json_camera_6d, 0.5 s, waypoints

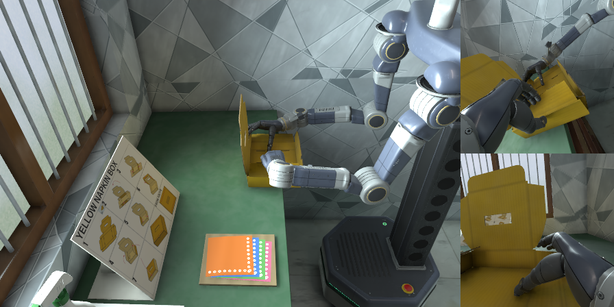R 107 -44 1491, -51 84 -20, -84 -53 -11, 96, tips 29 -13 122, 21 97 126, 4 107 125, -12 106 122, -28 105 102. L 166 62 1294, 4 48 87, 7 87 -49, 34, tips 15 -22 125, 21 -71 125, 4 -71 125, -12 -72 122, -28 -74 109. Base. Camera 1730, -6 -78 -62
{"right": {"position": [0.107, -0.044, 1.491], "rotation": [0.198, -0.117, -0.973, -0.839, -0.533, -0.107], "gripper": 0.096, "thumb": [0.029, -0.013, 0.122], "index": [0.021, 0.097, 0.126], "middle": [0.004, 0.107, 0.125], "ring": [-0.012, 0.106, 0.122], "little": [-0.028, 0.105, 0.102]}, "left": {"position": [0.166, 0.062, 1.294], "rotation": [0.997, -0.077, -0.004, 0.066, 0.872, -0.486], "gripper": 0.034, "thumb": [0.015, -0.022, 0.125], "index": [0.021, -0.071, 0.125], "middle": [0.004, -0.071, 0.125], "ring": [-0.012, -0.072, 0.122], "little": [-0.028, -0.074, 0.109]}, "base": [0.000, 0.000, 0.000]}

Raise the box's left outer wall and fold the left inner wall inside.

{"right": {"position": [0.107, -0.037, 1.493], "rotation": [0.212, -0.097, -0.972, -0.832, -0.539, -0.128], "gripper": 0.096, "thumb": [0.014, -0.017, 0.120], "index": [0.023, 0.099, 0.126], "middle": [0.004, 0.107, 0.125], "ring": [-0.012, 0.107, 0.122], "little": [-0.028, 0.102, 0.104]}, "left": {"position": [0.166, 0.063, 1.289], "rotation": [0.993, -0.108, 0.039, 0.114, 0.963, -0.243], "gripper": 0.034, "thumb": [0.015, -0.022, 0.125], "index": [0.021, -0.072, 0.125], "middle": [0.004, -0.071, 0.125], "ring": [-0.012, -0.073, 0.122], "little": [-0.028, -0.074, 0.109]}, "base": [0.000, 0.000, 0.000]}
